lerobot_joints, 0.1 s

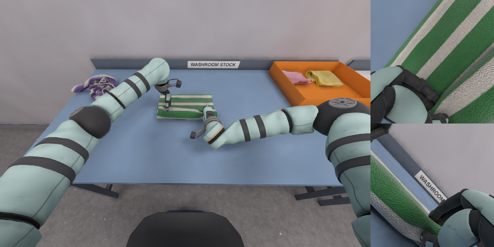R joints 88 47 -98 113 32 -98 144, 582 -95 827, 53 -1 -85, 85 -2 53, 7, tips 13 33 101, 17 52 104, 4 54 103. L joints 83 24 -47 51 95 -111 72, 629 87 830, -51 1 -86, -86 2 52, 13, tips 13 -25 104, 17 -50 105, 3 -51 105. Torso joints 172. Base. Head 0 40. Camera 191 0 1279, 60 0 -80, 0 -100 0
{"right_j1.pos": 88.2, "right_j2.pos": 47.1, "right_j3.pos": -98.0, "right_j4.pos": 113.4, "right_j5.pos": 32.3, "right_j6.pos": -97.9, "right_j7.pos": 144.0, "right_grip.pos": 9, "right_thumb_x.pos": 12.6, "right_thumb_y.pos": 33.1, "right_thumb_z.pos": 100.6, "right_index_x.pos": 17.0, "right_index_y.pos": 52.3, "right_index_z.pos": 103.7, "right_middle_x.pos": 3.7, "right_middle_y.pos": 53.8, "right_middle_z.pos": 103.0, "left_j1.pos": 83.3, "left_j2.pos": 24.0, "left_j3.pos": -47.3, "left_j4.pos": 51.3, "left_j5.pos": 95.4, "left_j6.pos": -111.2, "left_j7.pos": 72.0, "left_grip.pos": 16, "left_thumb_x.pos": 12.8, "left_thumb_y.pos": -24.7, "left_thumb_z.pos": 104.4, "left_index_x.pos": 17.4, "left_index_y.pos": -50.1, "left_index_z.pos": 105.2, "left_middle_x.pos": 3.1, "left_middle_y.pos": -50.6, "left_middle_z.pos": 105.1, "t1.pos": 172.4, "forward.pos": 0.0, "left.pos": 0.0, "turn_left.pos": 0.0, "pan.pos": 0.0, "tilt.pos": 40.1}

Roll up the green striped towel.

{"right_j1.pos": 88.3, "right_j2.pos": 47.1, "right_j3.pos": -98.0, "right_j4.pos": 112.9, "right_j5.pos": 32.2, "right_j6.pos": -97.2, "right_j7.pos": 143.7, "right_grip.pos": 0, "right_thumb_x.pos": 15.6, "right_thumb_y.pos": 47.1, "right_thumb_z.pos": 95.7, "right_index_x.pos": 17.0, "right_index_y.pos": 38.3, "right_index_z.pos": 99.7, "right_middle_x.pos": 3.7, "right_middle_y.pos": 47.8, "right_middle_z.pos": 102.0, "left_j1.pos": 83.4, "left_j2.pos": 24.0, "left_j3.pos": -47.4, "left_j4.pos": 51.2, "left_j5.pos": 95.3, "left_j6.pos": -111.1, "left_j7.pos": 71.9, "left_grip.pos": 14, "left_thumb_x.pos": 12.5, "left_thumb_y.pos": -26.5, "left_thumb_z.pos": 103.8, "left_index_x.pos": 17.4, "left_index_y.pos": -49.0, "left_index_z.pos": 104.6, "left_middle_x.pos": 3.1, "left_middle_y.pos": -49.8, "left_middle_z.pos": 104.8, "t1.pos": 172.3, "forward.pos": 0.0, "left.pos": -0.1, "turn_left.pos": 0.0, "pan.pos": 0.0, "tilt.pos": 40.1}
